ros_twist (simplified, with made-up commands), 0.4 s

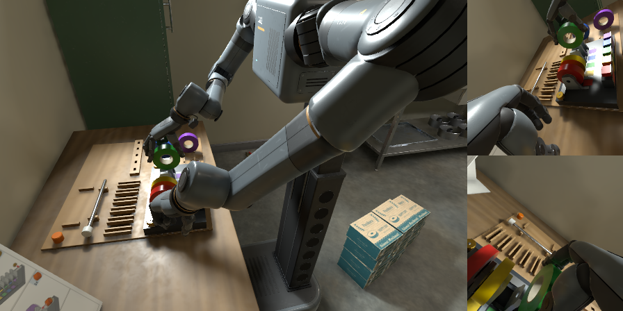R 439 -39 175, -1 -3 -100, 100 -7 -1, 87, tips 16 -7 124, 28 98 126, 6 95 125, -14 42 57. L 418 280 182, 0 0 -100, -66 75 0, 32, tips 17 -22 123, 26 -71 125, 6 -72 125, -13 -41 67. Base. Camera 394 717 673, -20 -80 -56, -97 23 2

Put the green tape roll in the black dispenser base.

right_twist: {linear: {x: 0.025, y: 0.054, z: -0.026}, angular: {x: 0.00, y: 0.00, z: 0.00}}
right_gripper: {position: 0.072}
right_thumb: {thumb_x: 0.000, thumb_y: 0.000, thumb_z: 0.000}
right_index: {index_x: 0.000, index_y: 0.000, index_z: 0.000}
right_middle: {middle_x: 0.000, middle_y: 0.000, middle_z: 0.000}
right_ring: {ring_x: 0.000, ring_y: 0.000, ring_z: 0.000}
left_twist: {linear: {x: 0.000, y: 0.000, z: 0.000}, angular: {x: 0.00, y: 0.00, z: 0.00}}
left_gripper: {position: 0.033}
left_thumb: {thumb_x: 0.000, thumb_y: 0.000, thumb_z: 0.000}
left_index: {index_x: 0.000, index_y: 0.000, index_z: 0.000}
left_middle: {middle_x: 0.000, middle_y: 0.000, middle_z: 0.000}
left_ring: {ring_x: 0.000, ring_y: 0.000, ring_z: 0.000}
cmd_vel: {linear: {x: 0.000, y: 0.000}, angular: {z: 0.000}}
